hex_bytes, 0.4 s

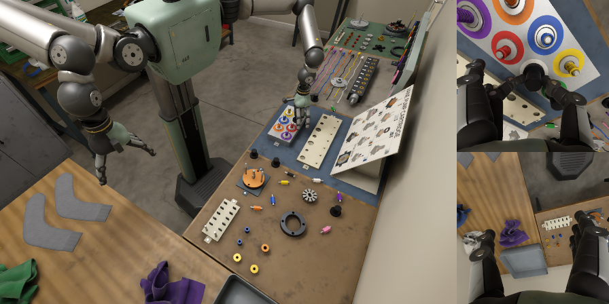R -321 521 384, 0 100 0, 69 0 73, 126, tips 0 -75 145, 23 74 147, 0 74 147, -23 74 147. L 304 839 876, 0 100 -4, -12 4 99, 21, tips 0 21 145, 23 -81 144, 0 -18 147, -23 -78 145. Base. Camera 1789, -5 78 62, 100 6 0

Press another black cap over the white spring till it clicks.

8038057FE8008008000008008008008008008008008008008008008008057F56FF800800800D7880086E81A8007FE80480076783C800800800800800800
